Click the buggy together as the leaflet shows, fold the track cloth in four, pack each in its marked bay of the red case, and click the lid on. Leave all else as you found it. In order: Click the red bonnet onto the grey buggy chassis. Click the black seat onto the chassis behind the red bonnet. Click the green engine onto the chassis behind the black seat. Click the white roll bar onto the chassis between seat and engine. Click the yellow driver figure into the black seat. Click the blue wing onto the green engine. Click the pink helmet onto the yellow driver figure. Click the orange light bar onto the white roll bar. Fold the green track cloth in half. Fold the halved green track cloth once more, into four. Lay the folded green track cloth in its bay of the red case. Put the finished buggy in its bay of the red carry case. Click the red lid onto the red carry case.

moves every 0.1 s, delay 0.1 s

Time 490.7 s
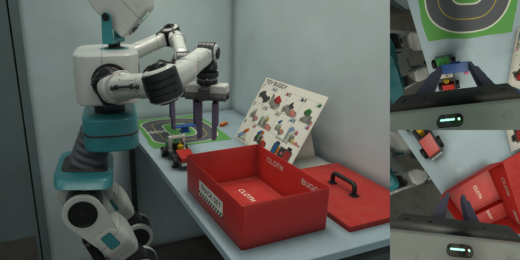C518 R507606556500600500595500469036e478548488 L483623637501600500593499536082e474538710

L476508492
L490510496
L497507498
L500503499
hold
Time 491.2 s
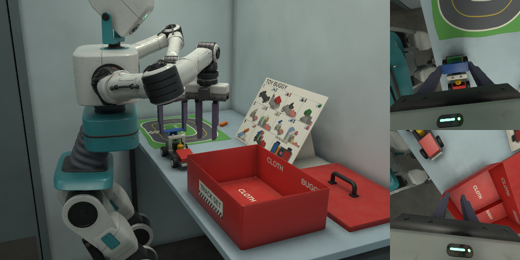C518 R507606556500600500595500469036e478548488 L476626635500600500593500536082e476539708

hold
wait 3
L500502501
L500504501500499500500
L500505500
L500506500
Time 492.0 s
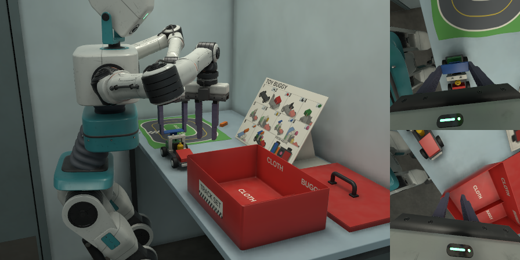C518 R507606556500600500595500469036e478548488 L477628635500600500593500537082e476540708

L500507500
L500506500
L500506500
L500507500
L500508500
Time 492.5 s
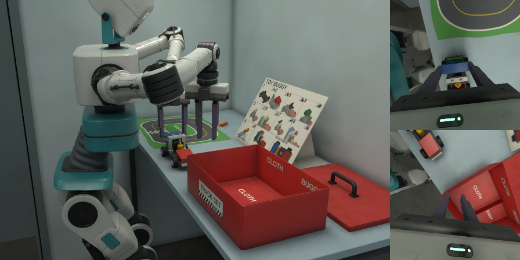C518 R507606556500600500595500469036e478548488 L477631635500600500593500537082e477541707

L500511500
L499514501
L499516501e502505500
Re499497500 L500516501
hold
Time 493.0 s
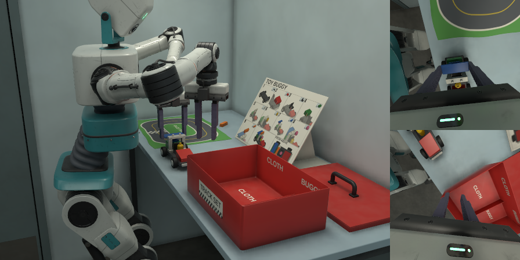C518 R507606556500600500595500469036e478548488 L476631635501600500593499537082e477541707

hold
hold
L500508501
L500502501499499501513
L500500500
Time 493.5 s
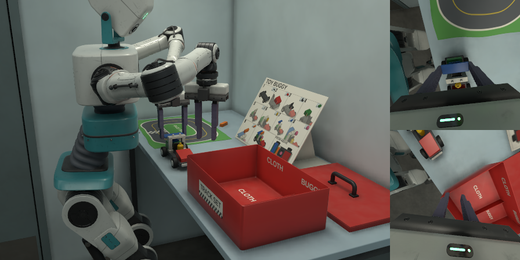C518 R507606556500600500595500469036e478548488 L477631635500600499593500538082e476541707

L500500500500500500500
hold
hold
hold
hold
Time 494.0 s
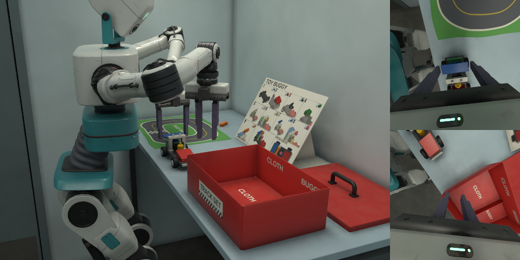C518 R507606556500600500595500469036e478548488 L477631635500600500593500538095e476541707

hold
L500495500
L501488500500499500460
L504477499500497500460
L510471497500495500460
L525480493500492500500
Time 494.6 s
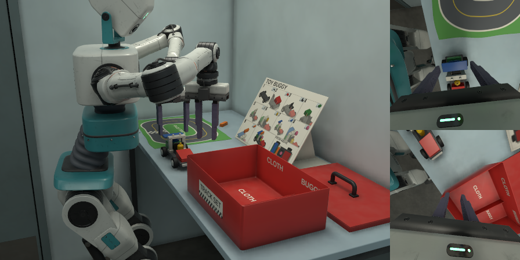C518 R507606556500600500595500469036e478547488 L478624635500600499591500541095e474537708

L539492488501490500500
L545499485501490500473
L546503485500491500500
L540514488500493499500
L532526490500496499500e512514482
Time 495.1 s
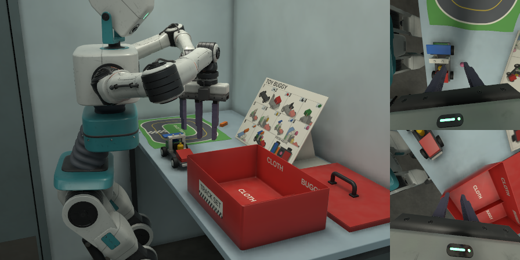C518 R507606556500600500595500469036e478547488 L499621628499600500583501556055e481540698

L519535494e510517487
L507536498e507517494
L501528500
L500517500
L500508500
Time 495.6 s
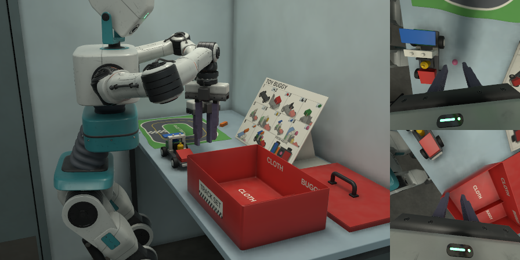C518 R507606556500600500595500469036e478548488 L506637625500600500582500557047e484547694

hold
hold
hold
hold
L500505500
L500511500
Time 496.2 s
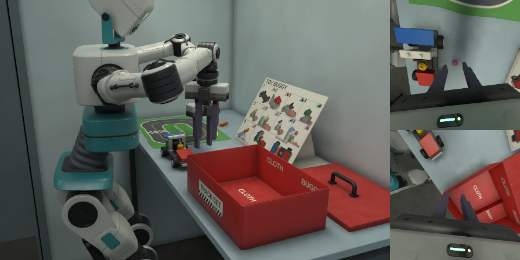C518 R507606556500600500595500469036e478548488 L506638625500600500582500557047e485548694

L500518500
L500523500500499500500
L500520500
L500513500499500499460
L500507500500500499460
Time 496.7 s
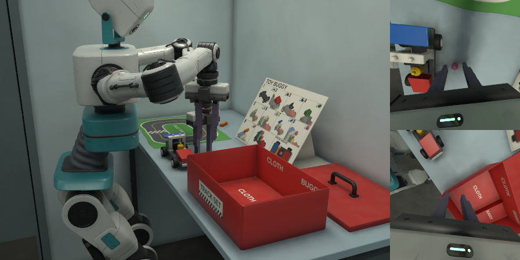C518 R507606556500600500595500469036e478548488 L506648625500600500581500558047e486553693

L500502500500500500460
hold
L500500500500500500461
hold
hold
